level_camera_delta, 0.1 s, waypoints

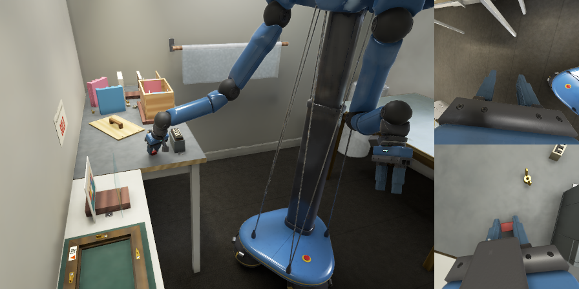R -292 693 1177, -34 87 37, 73 0 68, 27. L 518 507 668, -9 87 -49, -28 45 85, 44. Base. Camera 717, 1 49 87, 100 -2 0

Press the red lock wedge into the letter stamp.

R500499501500500500473 L500500500501500501500 B500500500
